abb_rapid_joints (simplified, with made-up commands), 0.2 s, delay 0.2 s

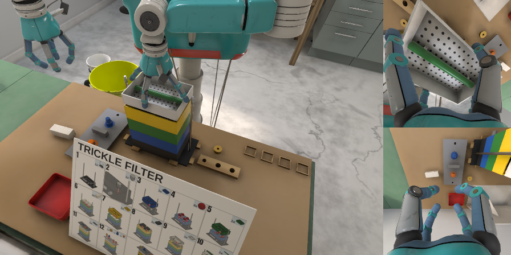R joints 74 96 -57 128 108 -91 27, 337 -363 336, 1 0 -100, 91 40 1, 44, tips 0 -29 123, 29 0 123, 0 28 123, -29 0 123. L joints 101 11 -77 85 -83 85 66, 359 -94 268, 1 -1 -100, 89 -46 1, 115, tips 0 64 125, 92 0 112, 0 -64 124, -91 0 112. Torso joints 481. Base. Camera 860 -15 702, -65 3 -76, -1 100 5
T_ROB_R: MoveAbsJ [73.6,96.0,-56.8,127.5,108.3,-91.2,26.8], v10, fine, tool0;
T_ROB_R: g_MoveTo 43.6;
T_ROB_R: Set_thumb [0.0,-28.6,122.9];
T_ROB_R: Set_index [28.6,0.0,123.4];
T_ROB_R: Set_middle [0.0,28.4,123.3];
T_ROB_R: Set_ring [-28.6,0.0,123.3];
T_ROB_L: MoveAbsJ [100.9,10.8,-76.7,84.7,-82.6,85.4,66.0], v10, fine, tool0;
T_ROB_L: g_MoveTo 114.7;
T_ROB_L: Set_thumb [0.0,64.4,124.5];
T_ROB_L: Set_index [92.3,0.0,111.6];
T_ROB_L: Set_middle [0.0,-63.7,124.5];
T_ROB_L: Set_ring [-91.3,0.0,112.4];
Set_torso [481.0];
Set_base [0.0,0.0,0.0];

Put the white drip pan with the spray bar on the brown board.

T_ROB_R: MoveAbsJ [73.6,95.9,-56.8,127.5,108.3,-91.3,26.9], v10, fine, tool0;
T_ROB_R: Set_thumb [0.0,-28.3,123.0];
T_ROB_R: Set_index [28.7,0.0,122.8];
T_ROB_R: Set_middle [0.0,28.3,123.3];
T_ROB_R: Set_ring [-28.7,0.0,123.2];
T_ROB_L: MoveAbsJ [106.9,15.1,-70.9,83.8,-76.2,91.9,63.7], v300, fine, tool0;
T_ROB_L: g_MoveTo 99.8;
T_ROB_L: Set_thumb [0.0,30.8,123.4];
T_ROB_L: Set_index [87.6,0.0,115.4];
T_ROB_L: Set_middle [0.0,-14.6,119.3];
T_ROB_L: Set_ring [-85.5,0.0,116.8];
